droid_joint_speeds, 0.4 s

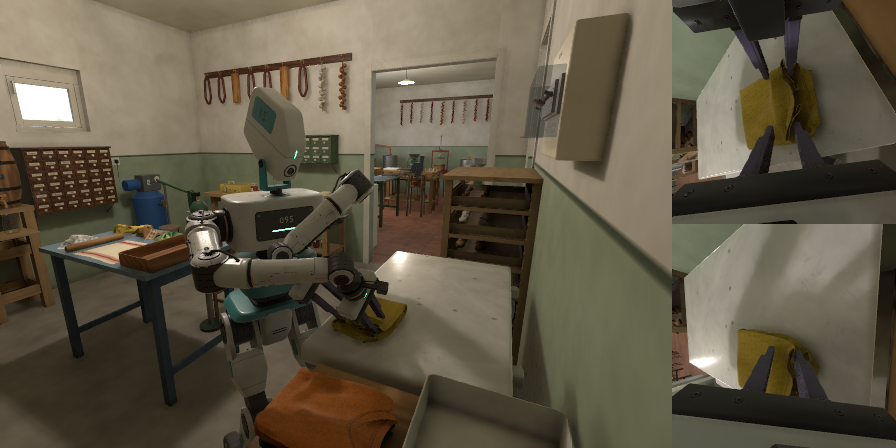R joints 84 11 -85 71 -68 68 34, 478 116 899, -18 57 -80, 29 -75 -60, 36. L joints 117 -13 -119 98 -70 97 110, 364 74 901, 18 66 -73, 29 -75 -60, 36. Torso joints 304. Base. Camera 1124 -415 1388, -82 51 -24, 53 85 -1

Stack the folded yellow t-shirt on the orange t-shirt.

[-0.01, 0.08, 0.02, 0.01, 0.02, 0.04, -0.07, 0.72, -0.04, -0.10, 0.01, -0.19, 0.01, 0.05, -0.07, 0.72, 0.000, 0.000, 0.000, 0.000]
